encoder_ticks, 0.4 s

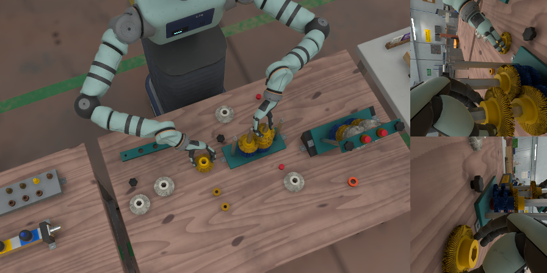R joints 64 63 -58 106 75 -38 -28, 589 -134 25, 59 1 -81, 6 100 6, 51, tips 13 8 105, 18 71 106, 3 72 105. L joints 73 58 -46 110 78 -65 -3, 605 102 149, 58 8 -81, -22 97 -6, 31, tips 14 -23 105, 19 -65 106, 3 -67 105. Torso joints 153. Base. Camera 1094 -308 1525, -37 13 -92, 37 93 -1
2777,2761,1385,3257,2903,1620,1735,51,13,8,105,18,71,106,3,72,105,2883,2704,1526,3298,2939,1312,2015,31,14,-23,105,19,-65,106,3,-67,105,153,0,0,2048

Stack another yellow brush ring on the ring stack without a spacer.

2777,2761,1385,3257,2903,1620,1735,51,12,8,105,18,72,106,3,72,105,2836,2686,1515,3294,2878,1348,2003,16,15,-36,102,18,-53,104,3,-67,105,153,0,0,2048
